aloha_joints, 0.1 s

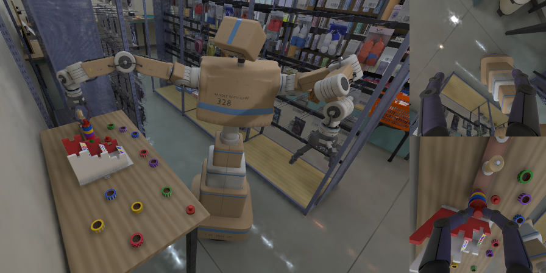R joints -37 120 -33 42 -40 68 -73, 208 -779 167, 0 0 -100, -88 48 0, 11, tips 0 -14 145, 0 14 146. L joints 130 21 -125 76 -81 39 -133, 453 280 235, 0 0 -100, 0 -100 0, 126, tips 0 75 146, 0 -74 147. Torso joints 496. Base. Camera 1060 -108 772, -80 -4 -60, -8 100 5
[2.268, 0.369, -2.190, 1.328, -1.414, 0.682, -2.328, 1.00, 0.000, 0.075, 0.146, 0.000, -0.074, 0.147, -0.639, 2.101, -0.569, 0.727, -0.703, 1.181, -1.278, 0.09, 0.000, -0.014, 0.145, 0.000, 0.014, 0.146, 0.496, 0.000, 0.000, 0.000]

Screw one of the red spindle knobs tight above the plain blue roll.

[2.269, 0.368, -2.191, 1.327, -1.415, 0.683, -2.329, 1.00, 0.000, 0.075, 0.146, 0.000, -0.074, 0.147, -0.725, 2.078, -0.461, 0.638, -0.841, 1.194, -0.888, 0.00, 0.000, 0.005, 0.136, 0.000, -0.016, 0.131, 0.496, 0.000, 0.000, 0.000]
